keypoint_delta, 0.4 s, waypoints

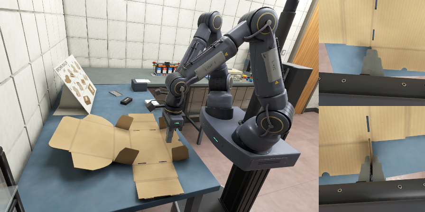R 86 453 808, -15 99 -2, -21 -1 98, 2. L 77 396 556, 0 100 0, -21 0 98, 0. Base. Camera 516, 4 42 91, 99 -10 0

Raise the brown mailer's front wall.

R413497483610490526612490517 L500500500500500499500500499 B500500500
